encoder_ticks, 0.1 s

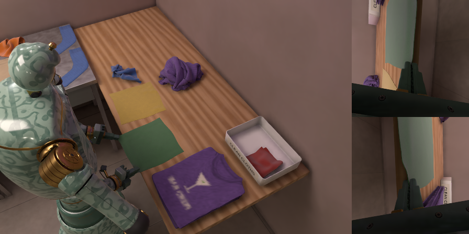R joints 43 41 -122 121 -24 -95 45, 293 -109 810, 84 34 -43, 39 17 90, 2. L joints 13 48 -90 122 -42 -73 26, 272 118 809, 84 -33 -44, -41 16 -90, 2. Torso joints 357. Base. Camera 192 -804 1984, 27 58 -77, 89 -45 -3
2537,2514,660,3420,1773,973,2562,2,2191,2598,1028,3434,1574,1223,2341,2,357,0,0,2048

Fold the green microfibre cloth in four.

2537,2515,660,3423,1773,971,2560,0,2191,2598,1029,3436,1575,1222,2339,0,357,0,0,2048
